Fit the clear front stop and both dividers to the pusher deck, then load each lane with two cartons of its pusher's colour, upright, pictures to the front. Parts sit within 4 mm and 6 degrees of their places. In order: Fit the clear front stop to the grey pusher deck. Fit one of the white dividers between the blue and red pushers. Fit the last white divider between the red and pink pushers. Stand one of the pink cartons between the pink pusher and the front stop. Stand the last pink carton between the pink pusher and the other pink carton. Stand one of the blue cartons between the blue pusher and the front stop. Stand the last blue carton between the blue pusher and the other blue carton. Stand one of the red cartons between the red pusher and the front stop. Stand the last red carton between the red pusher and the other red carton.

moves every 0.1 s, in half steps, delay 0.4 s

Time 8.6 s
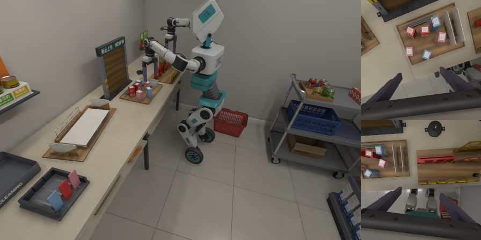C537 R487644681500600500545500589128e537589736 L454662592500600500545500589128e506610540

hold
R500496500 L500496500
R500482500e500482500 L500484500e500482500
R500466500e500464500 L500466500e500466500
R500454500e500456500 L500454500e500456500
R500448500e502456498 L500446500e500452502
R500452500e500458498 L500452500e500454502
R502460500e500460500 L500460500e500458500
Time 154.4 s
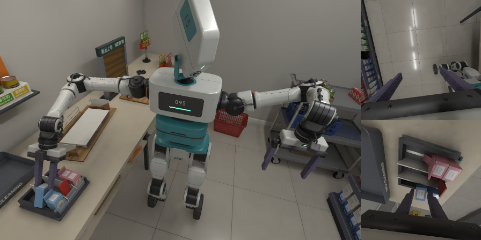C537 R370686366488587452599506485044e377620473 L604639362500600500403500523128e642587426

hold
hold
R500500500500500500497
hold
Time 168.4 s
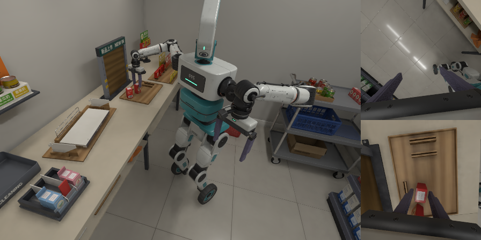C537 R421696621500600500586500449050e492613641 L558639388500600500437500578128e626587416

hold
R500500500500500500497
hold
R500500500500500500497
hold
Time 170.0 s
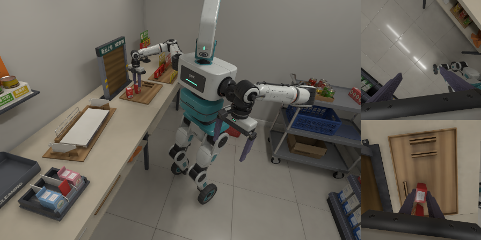C537 R421696621500600500586500449035e492613641 L558639388500600500437500578128e626587416

R500408500e506496501
R500400498e500498500
R495400487500502500500e485492497
R488412470502504502500e472480493
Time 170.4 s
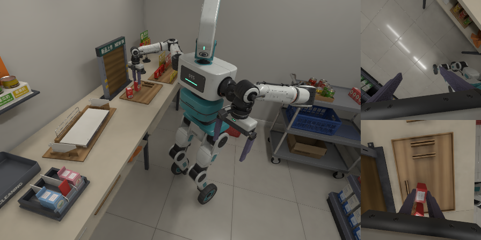C537 R421687621500600500586500449035e492612641 L558639389500600500437500578128e626587416

R477446439502506502500e459474489
R468480414502508502500e438486483
R462498403505510503500e427502479
R462500403505512505500e422514474
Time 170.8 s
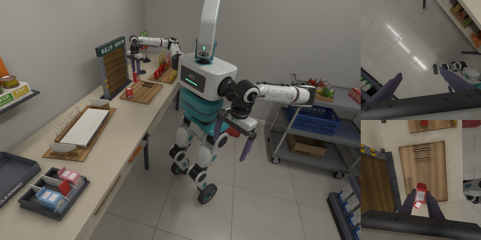C537 R420666619500600500586500449035e492610641 L558639389500600500437500578128e626587416

R466500403503512506500
R468500402503510506500
R469500400503510504500
R473500399503512504500
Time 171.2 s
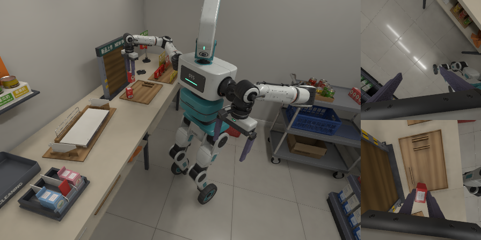C537 R413662601498600504582504443035e480608638 L558639388500600500437500578128e627587416

R477500398503512506500
R481500398503510506500
R485500397503510506500
R487498397503512506500e434520419
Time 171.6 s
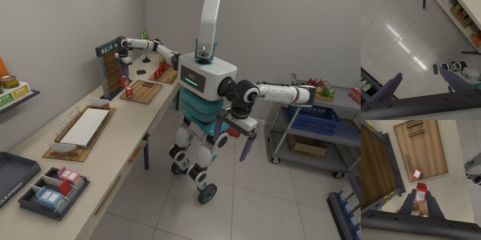C537 R406662579495600507577508437035e462612629 L558639389500600500437500578128e626587416

R491498398503512506500e441512413
R493500398503510506500e450496416
R495502397503510506500e456482415
R495498397503510506500e464472415 Le500500500
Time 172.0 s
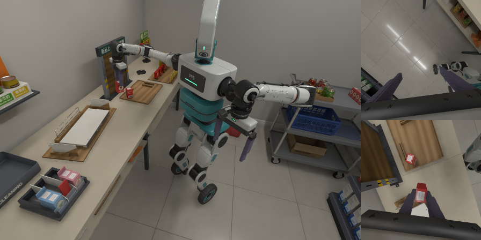C537 R402662557492599510571513431035e445619614 L558639388500600500437500578128e626587416

R497498405503510506500e473470420 Le500498500
R499498419501508506500e481470428
R501500441501506504500e491474453
R499500464e497480472
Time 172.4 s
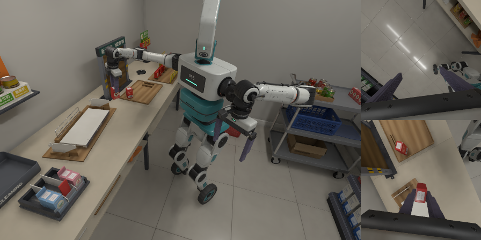C537 R400662534490598514564518425035e433618595 L558639388500600500437500578128e626587416

R499500484e497498486
R499498496498500500500e500498500
R500500502e501498504
hold
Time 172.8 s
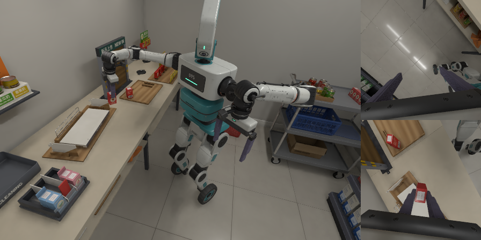C537 R400662519488598517559521422035e429612579 L558640388500600500437500578128e627587416

hold
B501500501
B505500507
B513500518
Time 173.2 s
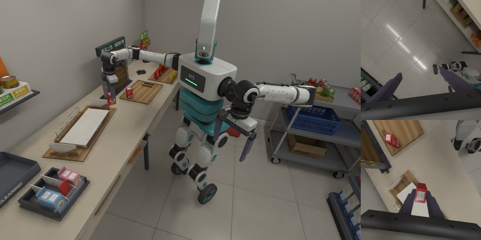C537 R400662518487598516559520422035e428611577 L558639388500600500437500578128e626587416

B523501530
R499502494 L500502498 B532501542
L502502498 B539502553
B545502562
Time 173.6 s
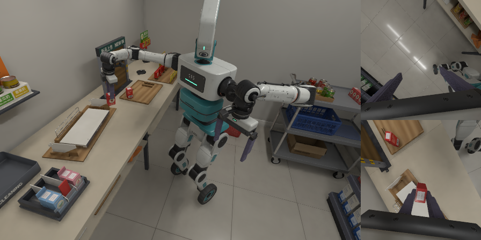C537 R398662513487598516561520423035e425611573 L560639388500600500435500576128e627587416

R502498498 B550503569
B554504573
B555504575
B555504575
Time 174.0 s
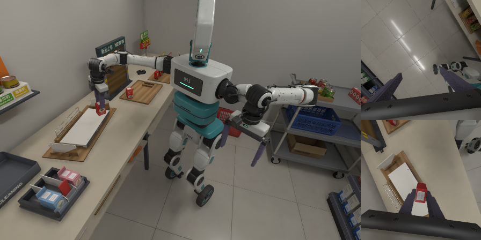C537 R390662478485598513572520434035e408611541 L569639379500600500424500565128e632588418

L502500502 B553504573
B550503569
B545503562
B539502553
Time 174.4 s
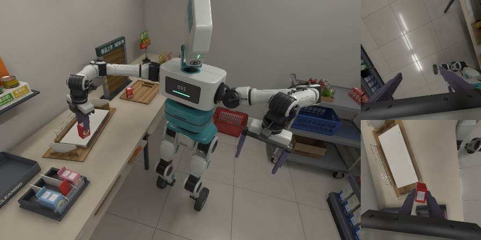C537 R389662425482598510585520452035e391611491 L585639369500600500411500546128e637588421

B532501543
B523501532
R499498504 L498498500 B514500520
hold
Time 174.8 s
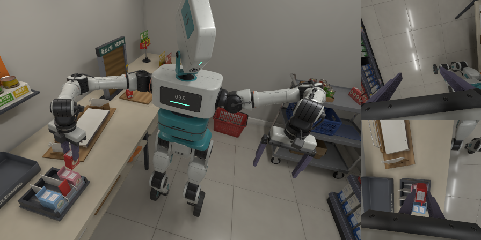C537 R395662385481598507592520467035e387611455 L598639364500600500405500530128e640588425

R497498505
L498498502
hold
hold
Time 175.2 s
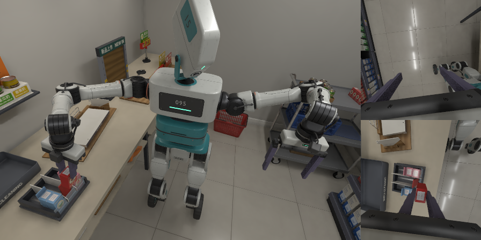C537 R401662366480598505595521475035e387611432 L605639363500600500402500522128e642588427

hold
L500500500
hold
hold
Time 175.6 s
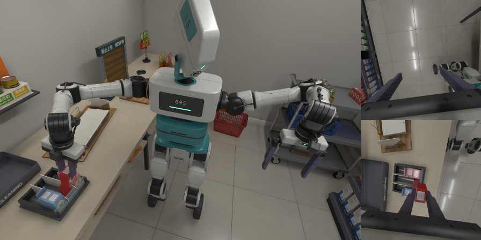C537 R401662368480598505595520475035e386611432 L605639363500600500403500522128e642587427

hold
R500512500e500496500
R500526500e497494507
R494544503502500500500e497506505
R491558504502500502500e495518507
R483562505e494522509
R477552506e492518514
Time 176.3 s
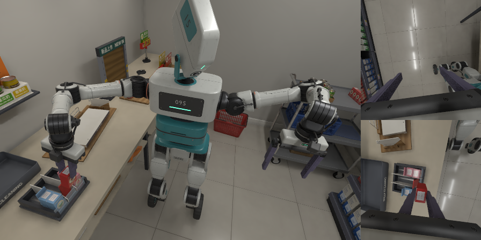C537 R401663367480598505595521475035e386611432 L605639363500600500403500522128e642587427

R471532509
R465512510
R461504509
R463508509
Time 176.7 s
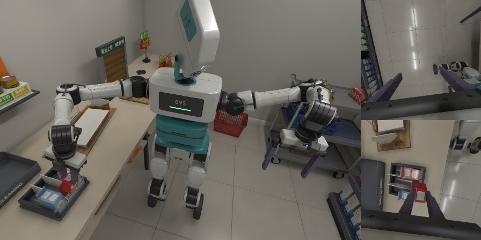C537 R399675368479598506594522475035e385614434 L605639363500600500403500522128e642587427

R471518507
R483530505
R492536503500500500500
R496536503500500498500
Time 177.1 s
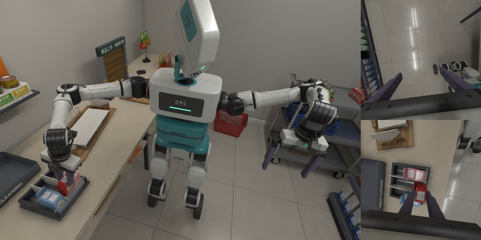C537 R392679370480598506595521475035e383615438 L605639363500600500403500522128e642587427

R496532501499500492500
R496526501495500487500
R496522501495500485500
R496522501495500483500
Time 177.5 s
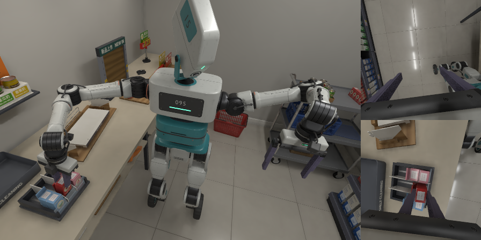C537 R388685371481598506595520475035e382617440 L605639363500600500403500522128e642587427

R498520500495500483500
R498516500495500485500
hold
hold
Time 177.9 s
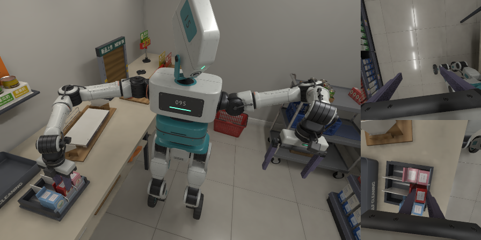C537 R387691371489599504596511474035e381620443 L605639363500600500403500522128e642587427

R500502500
hold
R500504500500500500507
hold
